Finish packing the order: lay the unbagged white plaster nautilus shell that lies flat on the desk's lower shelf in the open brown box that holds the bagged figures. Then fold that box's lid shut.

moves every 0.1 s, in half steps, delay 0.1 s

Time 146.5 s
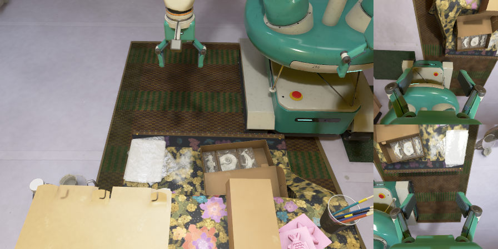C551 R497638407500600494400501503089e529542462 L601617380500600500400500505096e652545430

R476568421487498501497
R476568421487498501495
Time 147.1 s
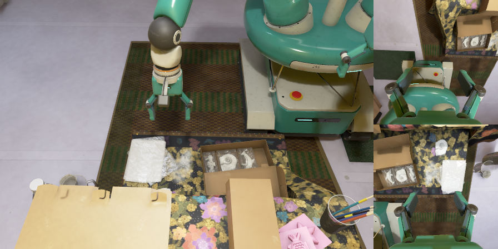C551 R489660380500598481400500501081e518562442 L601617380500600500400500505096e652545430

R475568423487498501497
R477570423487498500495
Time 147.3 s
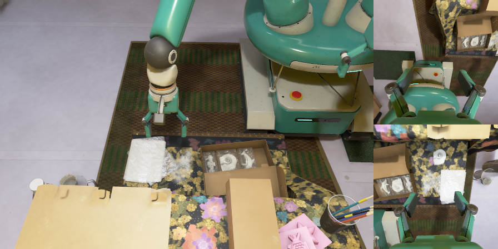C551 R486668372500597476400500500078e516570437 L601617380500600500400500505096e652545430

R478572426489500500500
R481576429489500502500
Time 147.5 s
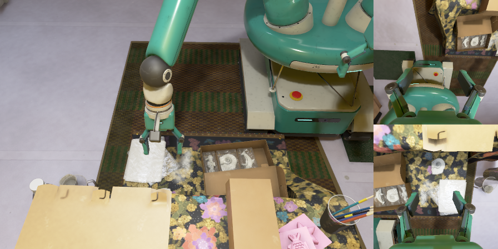C551 R484676364501596473400501500076e515581431 L601617380500600500400500505096e652545430

R487570444
R494558466496500500500
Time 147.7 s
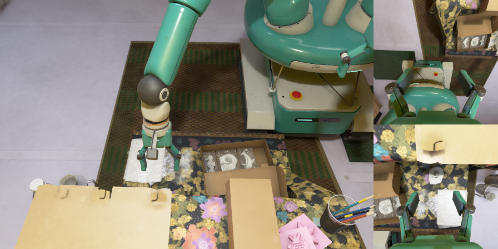C551 R482684357501596470400500500076e515591427 L601617380500600500400500505096e652545430

R498534482
R498512493497500501500
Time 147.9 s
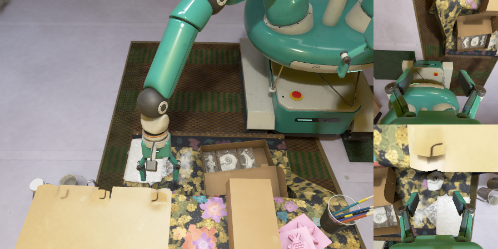C551 R482688355501595470400501499076e515596425 L601617380500600500400500505096e652545430

hold
hold
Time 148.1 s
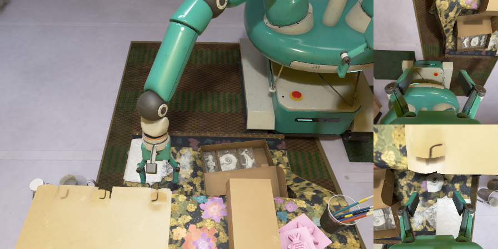C551 R482688355500595469400500499076e515596425 L601617380500600500400500505096e652545430

R502504501
R500520494497500501500
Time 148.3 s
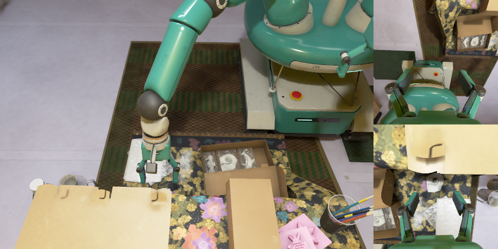C551 R482688355500595469400500499076e515596425 L601617380500600500400500505096e652545430

R497540484496500500500
R499552480496500500500
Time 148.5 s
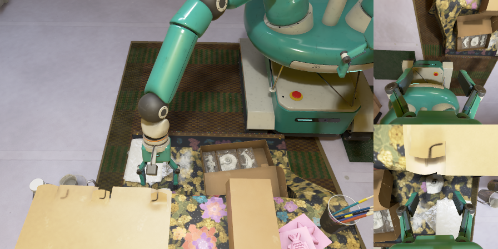C551 R482693353500595468400500499076e515601424 L601617380500600500400500505096e652545430

R499554478496500500500
R500546483
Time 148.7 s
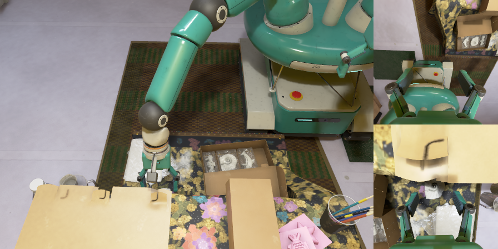C551 R482698351500594466400500499076e516608422 L601617380500600500400500505096e652545430

R500538487
R500520494
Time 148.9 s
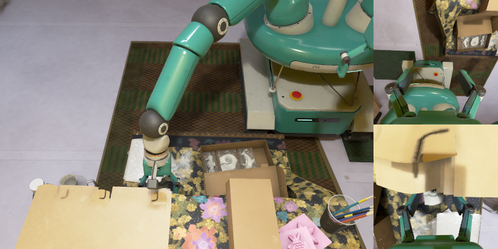C551 R482702350501594466400500499076e517612422 L601617380500600500400500505096e652545430

R501508498
hold
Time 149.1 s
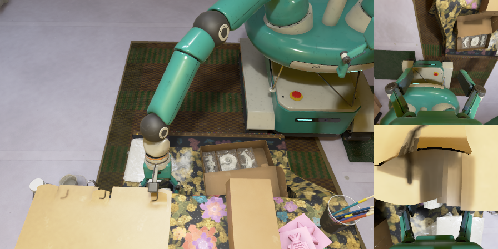C551 R482704349500594466400500499076e518616421 L601617380500600500400500505096e652545430

R500498500500500500460
R500498500500500500460
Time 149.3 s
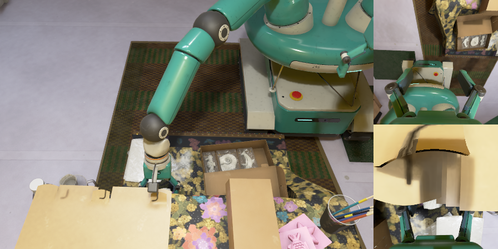C551 R482704349500594466400500499076e518616421 L601617380500600500400500505096e652545430

R500500500500500500460
hold
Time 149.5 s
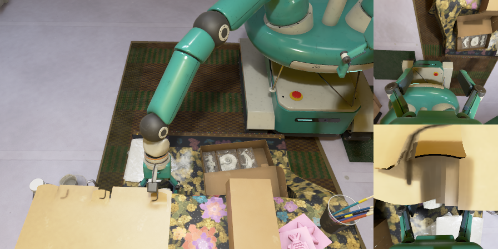C551 R482704349501594466400500499069e518616421 L601617380500600500400500505096e652545430

R502500501499500502460
R500498500499500502460
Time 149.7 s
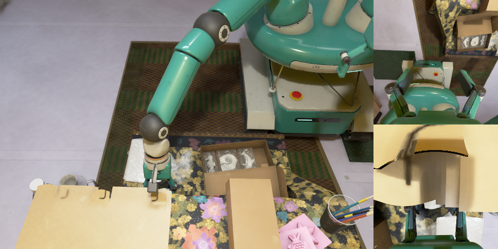C551 R482704349500594466400500499053e518616421 L601617380500600500400500505096e652545430

R500498500500500500490
R502500501500500500490
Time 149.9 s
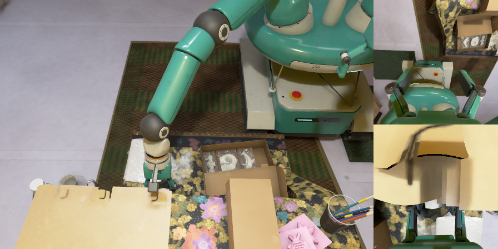C551 R482703349500594466400500499052e518616421 L601617380500600500400500505096e652545430

R502500501500500500490
hold
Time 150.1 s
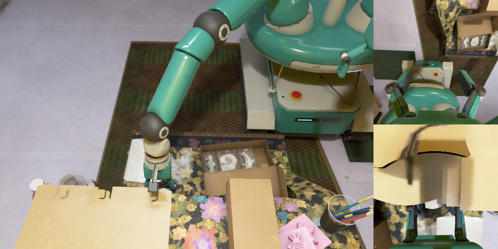C551 R482703349500594466400500499052e518615421 L601617380500600500400500505096e652545430

hold
hold
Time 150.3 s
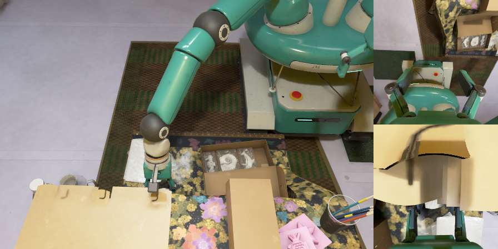C551 R482704349500594466400500499052e518616421 L601617380500600500400500505096e652545430

hold
R500480506
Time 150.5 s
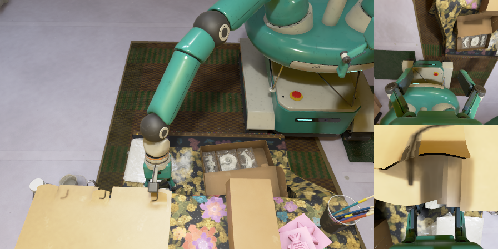C551 R482704349500594466400500499052e518616421 L601617380500600500400500505096e652545430

R500456511
R506432517
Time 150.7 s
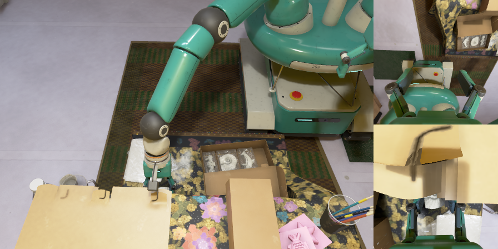C551 R482699350500594466400500500052e517609422 L601617380500600500400500505096e652545430

R518426526500498500500
R543436535500496500500
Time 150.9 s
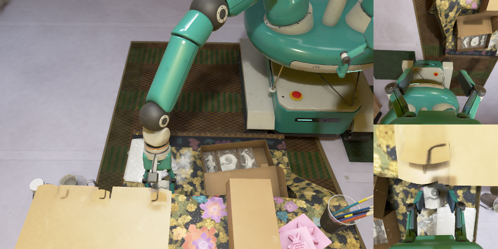C551 R483691353500594466400500499052e515598424 L601617380500600500400500505096e652545430

R566456541500496500500
R582476543501494498500
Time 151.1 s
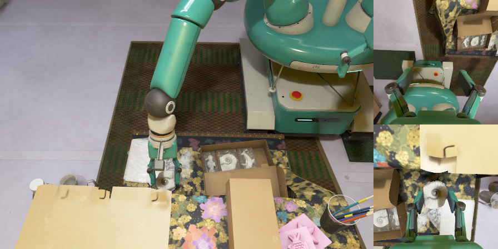C551 R490686357500594465400499498052e516586427 L601617380500600500400500505096e652545430

R590488544501494498500
R593496543503492499500
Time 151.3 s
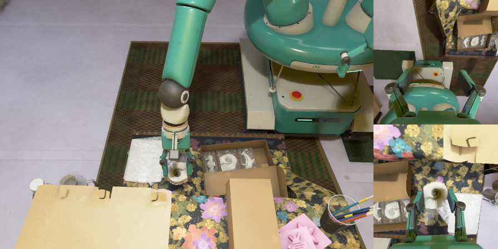C551 R500684362501594465400500495052e518579429 L601617380500600500400500505096e652545430

R591498542
R585500540500494500500
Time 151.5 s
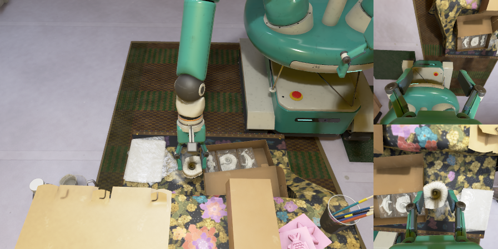C551 R509684366502594466400500493052e520574430 L601617380500600500400500505096e652545430

R578500537500494500500
R565504532
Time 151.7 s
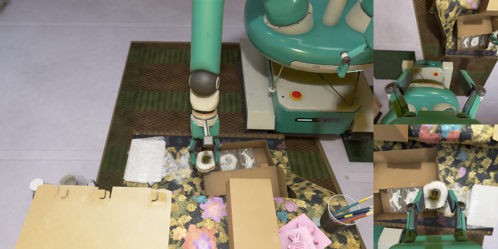C551 R518684371503594466400499491052e522570431 L601617380500600500400500505096e652545430

R551506523
R541508517500498500500
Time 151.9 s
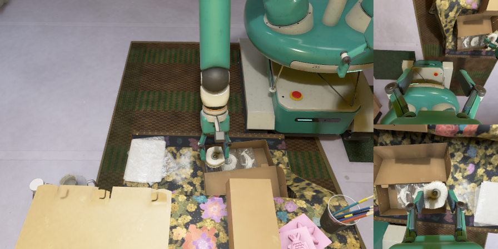C551 R523684373503594466400500490052e523568431 L601617380500600500400500505096e652545430

R533508514
R527508514
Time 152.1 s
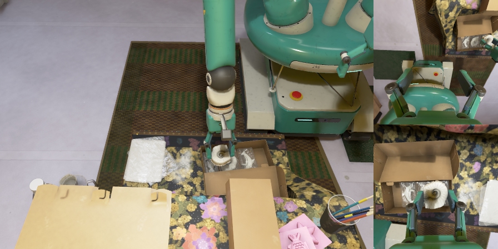C551 R526685374504594466401500489052e524568430 L601617380500600500400500505096e652545430

R525508513
R525508513
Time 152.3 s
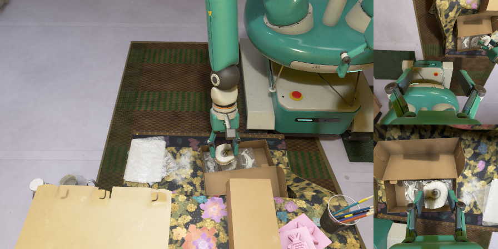C551 R529685376504594467401500489052e525568430 L601617380500600500400500505096e652545430

R518508509
R511506506
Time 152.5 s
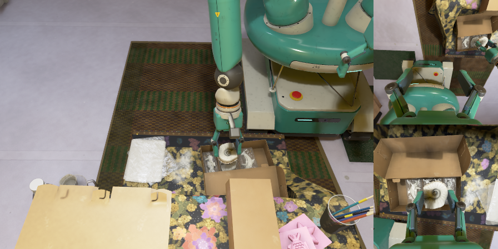C551 R531686377504594467401500489052e525568429 L601617380500600500400500505096e652545430

hold
hold
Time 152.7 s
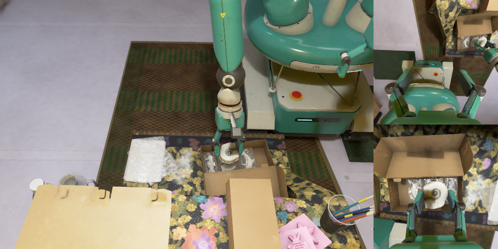C551 R532686377504594466401500489052e525568429 L601617380500600500400500505096e652545430

R502502501
hold
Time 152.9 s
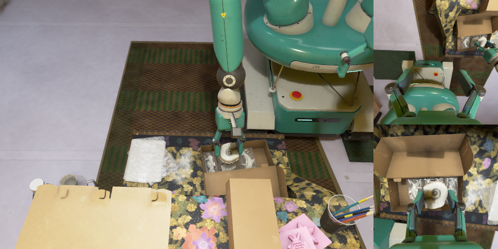C551 R532686377504594466401500489052e525568429 L601617380500600500400500505096e652545430

R502504501
R502514501
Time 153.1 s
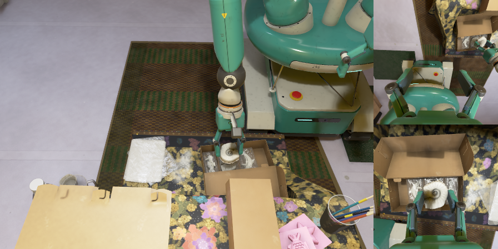C551 R532687377504594466401500489052e525568429 L601617380500600500400500505096e652545430

R501528503
R503540503
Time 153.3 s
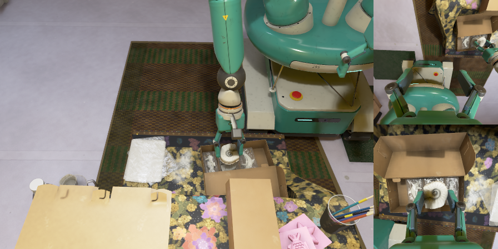C551 R532689377504594466401500489052e525569428 L601617380500600500400500505096e652545430

R504542501
R502536501
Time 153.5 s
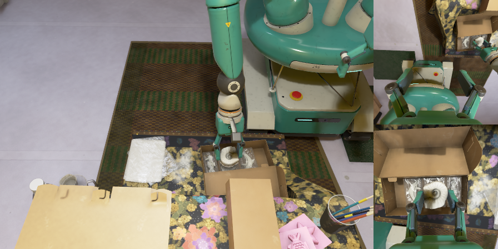C551 R532694377504594466401500489052e524574426 L601617380500600500400500505096e652545430

R500526500498500499525
R500514500
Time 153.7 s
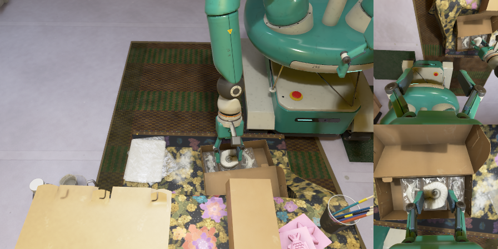C551 R532697377504594466401500489052e524576425 L601617380500600500400500505096e652545430

hold
hold
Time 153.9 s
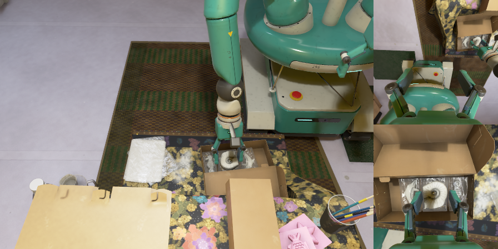C551 R532698377504594466401500489072e523577425 L601617380500600500400500505096e652545430

hold
hold
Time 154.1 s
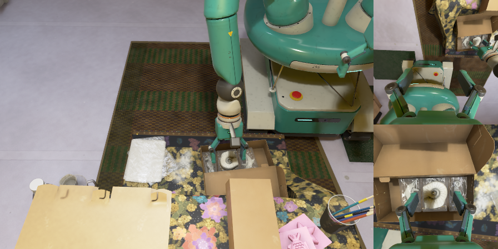C551 R532698377504594466401500489077e523577425 L601617380500600500400500505096e652545430

hold
hold
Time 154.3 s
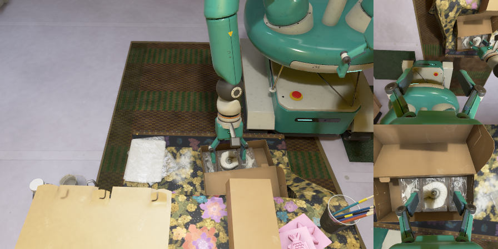C551 R532698377504594466401500489077e523577425 L601617380500600500400500505096e652545430

R499500502504500501500
R499500504506500502500
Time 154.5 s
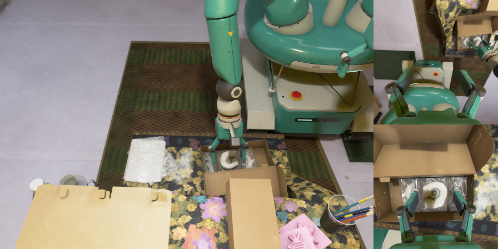C551 R532698378504594467401500489077e523577425 L601617380500600500400500505096e652545430

R500502504508500503500
R500502506508500501500
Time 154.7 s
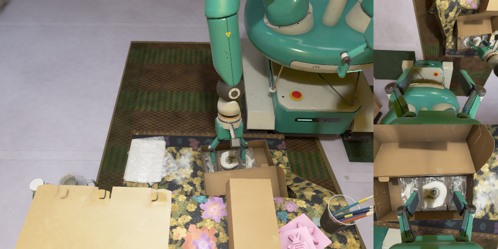C551 R532698378503595469401499489077e524577424 L601617380500600500400500505096e652545430

R500502506510500502500
R500502506513500500500
